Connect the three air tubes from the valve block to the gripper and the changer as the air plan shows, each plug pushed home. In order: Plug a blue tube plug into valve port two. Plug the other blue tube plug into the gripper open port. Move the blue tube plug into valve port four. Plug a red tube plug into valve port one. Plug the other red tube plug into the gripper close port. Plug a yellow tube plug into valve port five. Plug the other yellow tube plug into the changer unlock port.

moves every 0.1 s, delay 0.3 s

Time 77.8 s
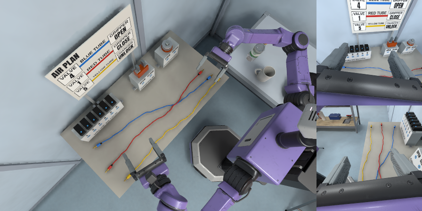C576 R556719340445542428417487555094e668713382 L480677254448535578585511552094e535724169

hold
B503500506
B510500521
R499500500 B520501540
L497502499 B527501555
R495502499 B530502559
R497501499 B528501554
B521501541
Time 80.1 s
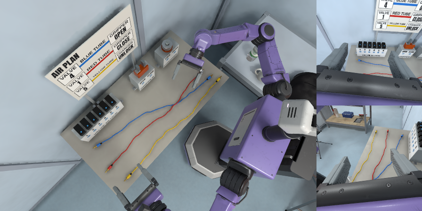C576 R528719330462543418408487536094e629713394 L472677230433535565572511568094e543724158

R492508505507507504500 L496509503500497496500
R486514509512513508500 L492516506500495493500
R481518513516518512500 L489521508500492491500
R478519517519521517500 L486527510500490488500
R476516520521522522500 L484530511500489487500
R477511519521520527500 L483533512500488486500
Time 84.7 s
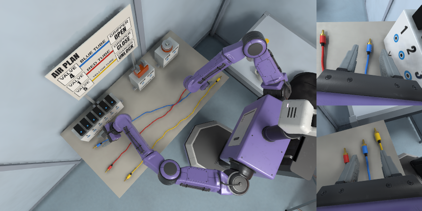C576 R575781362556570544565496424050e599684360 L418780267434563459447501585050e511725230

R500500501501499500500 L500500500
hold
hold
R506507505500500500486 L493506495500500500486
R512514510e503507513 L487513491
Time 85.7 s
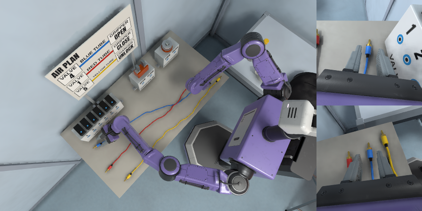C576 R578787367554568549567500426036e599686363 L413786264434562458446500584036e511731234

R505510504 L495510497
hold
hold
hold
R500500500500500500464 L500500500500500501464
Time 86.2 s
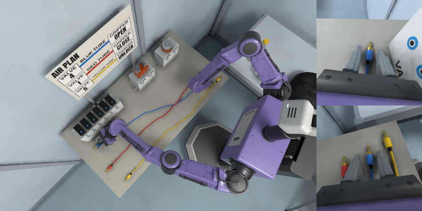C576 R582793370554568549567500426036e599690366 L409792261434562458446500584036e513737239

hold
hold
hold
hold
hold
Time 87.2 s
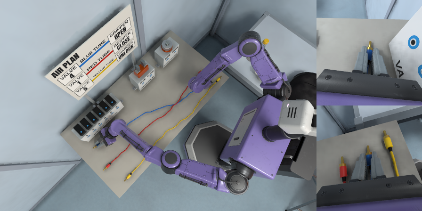C576 R582793370554568549567500426014e599690366 L409793261433561458446500584014e513737239

hold
hold
R498489499500499500500 L501491500
R494477498500496500500 L502481500500502500500
R483463496500487500500e512478492 L504468502500509500500
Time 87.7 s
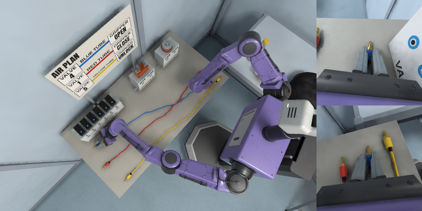C576 R582793370554568549567500426014e599690366 L409793261433562458446500584014e513737239

R471456493500476500500e513477490 L507459505500517499500
R457454489500467500500e509480488 L511456508500523499500
R444457485501463500500e503486487 L514458512500527499500
R434462482501462500500 L518462515500529500500
R428469480501463500500 L520467518500530500500
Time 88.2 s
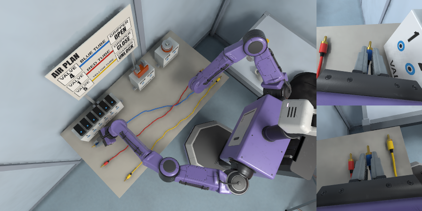C576 R575781368544568558580500440014e603683363 L411782263429561466457500590014e510728226

R424474478501464501500 L523471521500531500500
R422479477500465501500e482513494 L524476522500531500500
R420484476500466501500e480519497 L525481524500531500500
R419488476500466501500e478525499 L525486525500531500500
R418493476500466501500e477529500 L525491526501531500500
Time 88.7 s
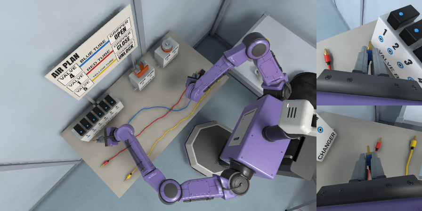C576 R549769361512568573599500483014e599683358 L418769269421561495494501600014e511719206

R418496476500465501500e478532501 L524495526501531499500
R418500476500464501500e478535501 L523500526501531499500
R418505477500463501500e480537502 L521504525500531500500
R420510479500462501500e483538504 L519510525500531500500
R425514481500462501500e486538506 L516514524500530500500
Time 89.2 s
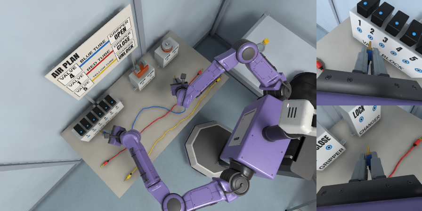C576 R518766352481568571596499527014e591693357 L427766278426562526533500594014e514719195

R436518486500466501500 L511518522500525500500
R448521490500472502500 L506520519501520500500
R462522496500481502500 L501521515
R474521500 L499518511501507500500
R486515502 L498513506
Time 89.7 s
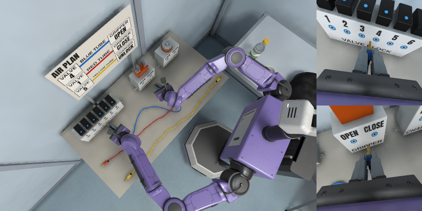C576 R491770345452568556575499566014e584706358 L433771287440562550564501577014e515722193

R493509502 L499507503500501500500
hold
R500502500
hold
hold
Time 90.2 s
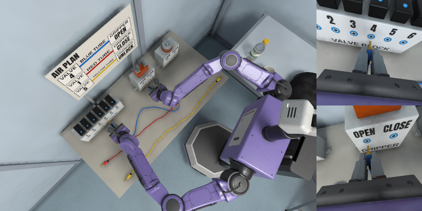C576 R485776345446567551569500573014e583711357 L432776290443562554569500573014e514724195

hold
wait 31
R497500503499499499500 L498500503
R494500506498499498500 L495500506499500499500
R492500508 L493500508
R492501508 L493500508
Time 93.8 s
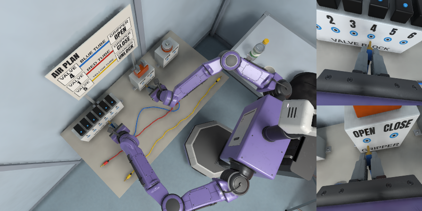C576 R485776345446567551569500573014e583711357 L432776290443562554569500573014e514724195

R492500508 L492500508
R491500508e498507499 L492500508
R490500509e498508499 L491500509
R489501510e497509498 L489500510501499501500
R489501511501500501500e497509498 L488502511
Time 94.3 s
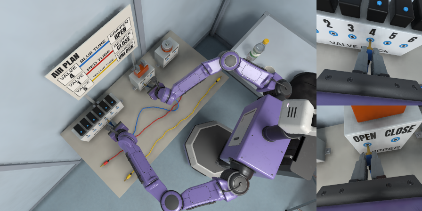C576 R482776348447569549568500573014e582713357 L430776293443563553569500573014e512724200

R487502513e497508497 L487502513502500502500
R487503512502500502500 L487503513
R487503512 L487503512
R487503512 L487503512
R490503510 L490503509
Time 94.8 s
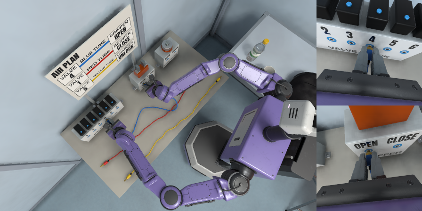C576 R479776350447569549568500573014e581716356 L427776295443562554568500573014e511725204

R496501504500499501500 L496502504500500501500
R500500501499499500500 L500500501500500500500
R502499500 L502500499
R502499498499500499500 L503499498499500499500
hold
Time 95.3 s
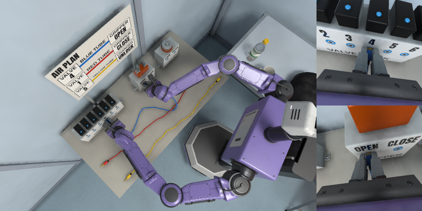C576 R478776351447569550568500573014e581716356 L426776296443562554568500573014e511725205

R502499499
L502499499500500500500
hold
hold
hold
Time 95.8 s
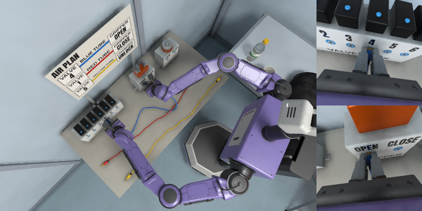C576 R478776351447570549568500573014e581715356 L426776296443563553568500573014e511724204

R502499499500500500516 L502499499500500500516
hold
hold
L501500499
R501499500 L501500499
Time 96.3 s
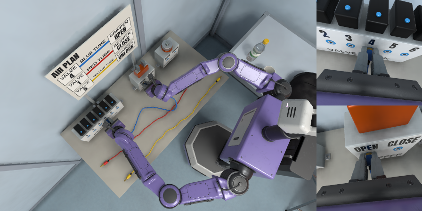C576 R478776351447570549568500573028e581715356 L426776296443563553568500573030e511724204

R504493498 L503494497
R511485496500501500500 L505486492500499500500
R522478497500507500500e508483507 L508479485500495500500
R533474500500514500500e509478506 L509475477500488500500
R546477505500525500500e509475502 L508476468500480499500
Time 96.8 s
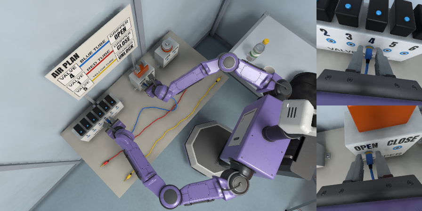C576 R479775351448570549568500573030e582713357 L427775295443563553568500573030e512724203

R558479511501533500515e509470498 L506478461500472499515
R569485516502538499500e510469497 L504484454500467499500
R577490520502541499500e512468498 L502489450500464500500
R583497524502542499500e514469499 L501496446500463500500
R586502526502543499500e516469500 L500501445500463500500
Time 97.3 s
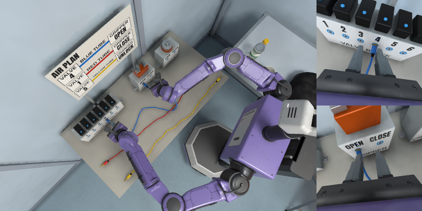C576 R493767352460569560584501555045e586704358 L430767285434563541552500585045e514719195

R588508528502543499500e517471500 L500507444500463499500
R588511528502543499500e517474500 L499511445500463499500
R585515528502543498500e515479500 L499516447499463499500
R581518526502544498500e513484501 L499519450499463499500
R574522523501544499500 L500523455499463499500
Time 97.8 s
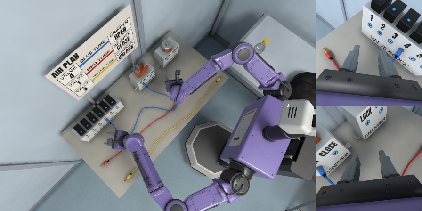C576 R524767360496568573600500506045e592692359 L430766265423564507509499600045e516717191

R565524519501543499500 L500525460499464499500
R553524514501540499500 L501525467499466500500
R540522510501535499500 L501523475499470500500
R526519506501526499500 L502520483499478500500
R517517504501517499500e494510503 L501518490500486500500
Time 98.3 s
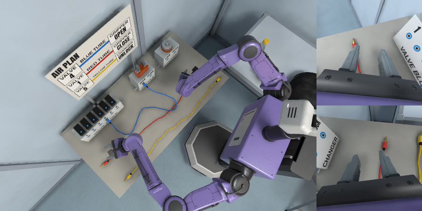C576 R552774369535567565588500453045e596688360 L429774248429565472463499593045e514717197

R509512502 L501512495
hold
R502503500500502500500
hold
hold
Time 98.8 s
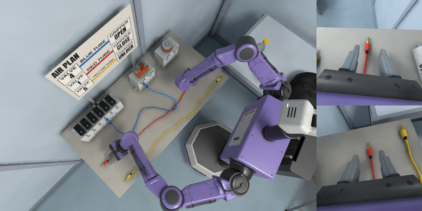C576 R561781371553566553571499430045e594691360 L430781242438565456441500581045e512719203

hold
R505507506500498500491 L494507495500499499491
R509514512501496500500 L488514490
R514523518501495500500 L482523486
R515527520501495500500 L480527485499499500500
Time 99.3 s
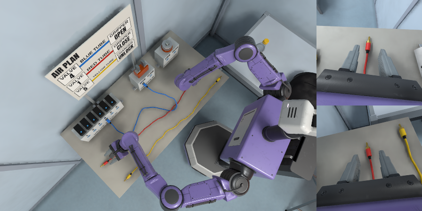C576 R561781372553566553571500429036e594691360 L430781242438565455441500581043e512719203

R513526517 L482526487
R510522513e503512514 L486522490
R507516508 L492515493
R505510505 L496510495
hold
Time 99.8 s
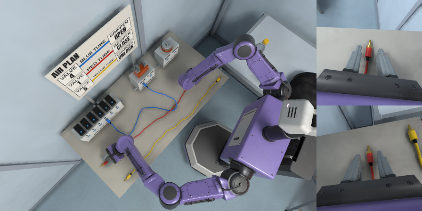C576 R566790378551565556574500433036e595695365 L423790237440565454440501580036e511724206

hold
hold
R500500500500500500464 L500500500500500500464
hold
hold
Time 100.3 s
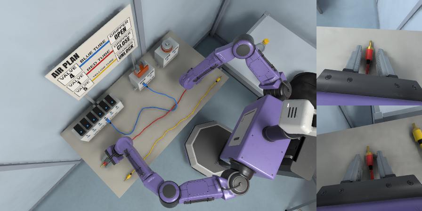C576 R567793379550565556574500433036e595697367 L422793236439565454440501580036e511726206

hold
hold
hold
hold
hold
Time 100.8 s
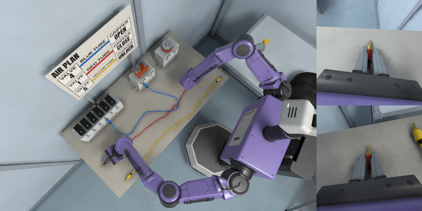C576 R567793379550565556574500433015e595697367 L422793236439565454440501580014e511726206

R500500500
R500497500 L500497500
R498488499500499500500 L499489501500501500500e502498494
R495476498500495500500 L499477502500504500500
R487463496500485500500 L497464505500512500500
R477455494500475500500 L496455509500521500500
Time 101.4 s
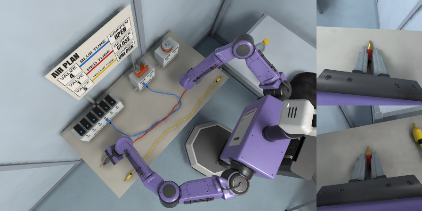C576 R567792379550565556575500433015e595696367 L422792236439565454440501580014e511726206

R466453489500467500500e516477496 L494452513501529500500
R456456485500464500500e513483498 L493455517501533500500
R447461481500462500500e507491499 L492460520501535500500
R440467479501461500500e501498499 L491466523500536501500
R434473477500461501500e496505500 L490473525500536501500
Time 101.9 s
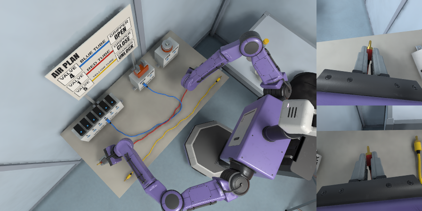C576 R558777376532566568591500458015e600688365 L420777239430565471462501593014e514721195

R430479474500461501500e493511502 L490478526501536501500
R428485473500461501500e490517505 L490485528501536500500
R427491473500460501500e488523507 L490490528501536500500
R428496474500460501500e488526509 L490497529501536500500
R430502476500460501500e490529511 L490502528501536500500
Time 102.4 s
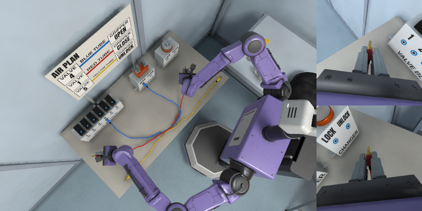C576 R534767368495566575600500506015e599689365 L417767248424565505507501600014e517720187

R435508478500460501500e492531513 L490508528501536500500
R440513482500461501500 L489512527501535500500
R449518487500466501500 L489517524501530501500
R458522492500473501500 L490520521501524501500
R470523497500482501500 L491522517501515501500
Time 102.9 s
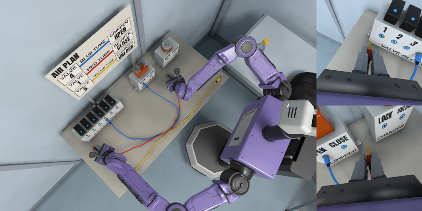C576 R509767359460566563584499554015e595699368 L413768259436566539551500586014e516723189

R480521500 L492520512
R489515501 L495514507
hold
hold
hold
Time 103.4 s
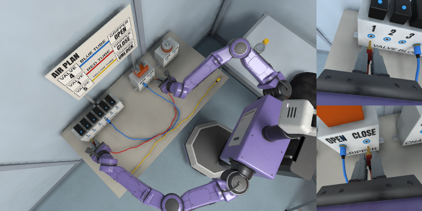C576 R497775357445565552569500573015e593707370 L409775265445565552568500573014e513728196

hold
R497502504499500500500e500505502 L497500503500501500500
R494502507e499507502 L494501506
R492502509499500499500 L492501508499502499500
R492501508 L492501508499501500500
R492501508 L492500508
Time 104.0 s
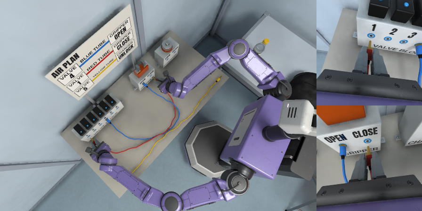C576 R496776358445566551568500573015e592708370 L409776265445565552569500573014e513729198

R492500508 L492500508
R491500509500500501500 L491500509
R489500510 L490500510
R488502511 L488501512501500501500
R487502513501500501500 L487502513
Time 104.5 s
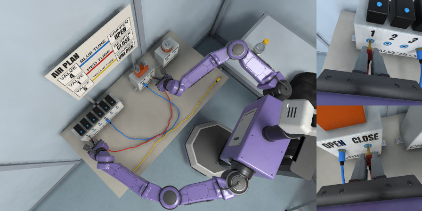C576 R493776361445566551568500573015e592710370 L406776268446565553570500572014e511730205

R486503513 L486503513502500502500
R487503512502500502500 L487503512
L488504512
L491503509
R496502504500500501500e502502503 L496501505500500501500
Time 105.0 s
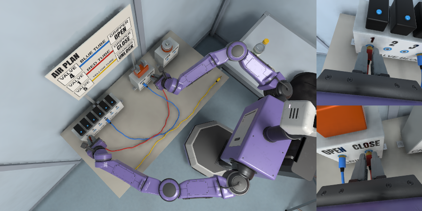C576 R490776363445566551568500573015e590711369 L403776271446565553570500572014e510732214

R500500501499500500500e503499504 L500500501499500500500
R502499499499500499500e504498504 L502499500
R503499498 L503499499
R502499498 L502499499500500500500
L502499499
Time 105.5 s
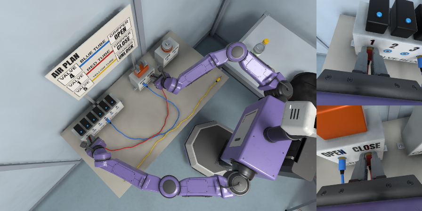C576 R489776364445566551568500573015e591711370 L403776271446566553569500572014e510731212

hold
hold
hold
R503499499500500500515 L502499500500501500516
hold
hold
